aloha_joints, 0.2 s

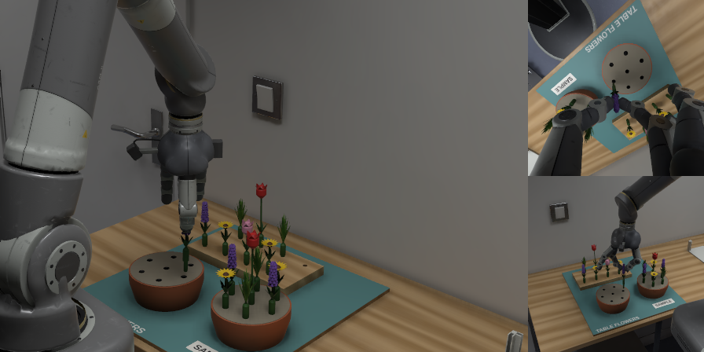R joints -12 15 15 118 -17 52 -40, 478 207 1080, 3 5 -100, 57 82 6, 4, tips 0 -15 174, 30 95 176, 0 12 177, -30 102 174. Torso joints 841. Base. Camera -396 -878 1724, 65 66 -37, 72 -69 3
[-0.212, 0.258, 0.257, 2.058, -0.293, 0.915, -0.706, 0.03, 0.000, -0.015, 0.174, 0.030, 0.095, 0.176, 0.000, 0.012, 0.177, -0.030, 0.102, 0.174, 0.841, 0.000, 0.000, 0.000]

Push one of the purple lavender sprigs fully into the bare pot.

[-0.217, 0.254, 0.259, 2.086, -0.282, 0.866, -0.683, 0.00, 0.000, 0.008, 0.162, 0.030, 0.096, 0.176, 0.000, -0.023, 0.155, -0.030, 0.108, 0.170, 0.841, 0.000, 0.000, 0.000]
